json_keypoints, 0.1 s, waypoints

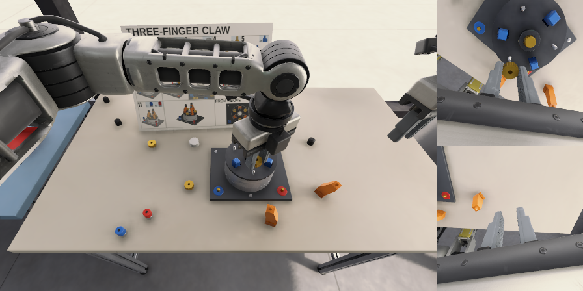R 380 -367 193, 0 0 -100, 29 -96 0, 22. L 357 -83 133, 0 0 -100, 50 -86 0, 24. Base. Head 0 52. Camera 115 0 487, 62 0 -78, 0 -100 0
{"right": {"points": [379.1, -366.3, 312.6, 373.4, -346.4, 192.5, 385.7, -386.6, 192.6]}, "left": {"points": [357.0, -82.8, 252.6, 367.7, -101.8, 132.6, 345.6, -63.7, 132.6]}, "base": [0.0, 0.0, 0.000], "head": [-0.001, 0.902]}

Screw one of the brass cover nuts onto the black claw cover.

{"right": {"points": [379.3, -365.8, 312.4, 373.6, -346.0, 192.3, 385.8, -386.1, 192.4]}, "left": {"points": [358.4, -83.5, 240.6, 362.8, -92.3, 120.6, 352.8, -75.0, 120.6]}, "head": [0.008, 0.897]}
